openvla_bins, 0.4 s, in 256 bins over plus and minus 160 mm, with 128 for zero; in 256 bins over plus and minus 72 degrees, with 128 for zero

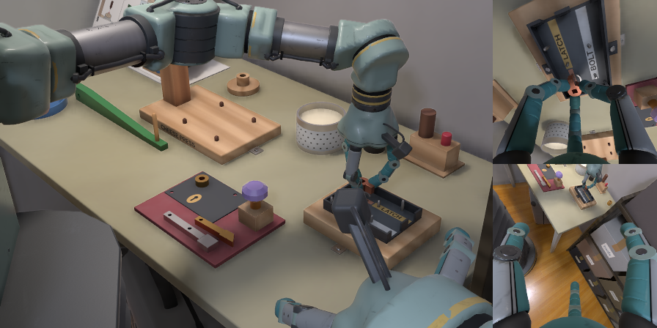R 112 123 510, 12 12 98, 98 12 -14, 142, tips 0 -82 147, 71 41 147, -71 41 147. L 194 27 1118, 2 81 58, -58 49 -66, 16, tips 0 16 146, 14 -8 146, -15 -8 146. Base. Camera 1448, -4 -84 -55

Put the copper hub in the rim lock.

128 128 128 128 128 128 255 128 128 128 128 128 128 128 128 128 129 134 133 127 127 128 3 128 128 128 128 127 129 128 128 128 128 128 128
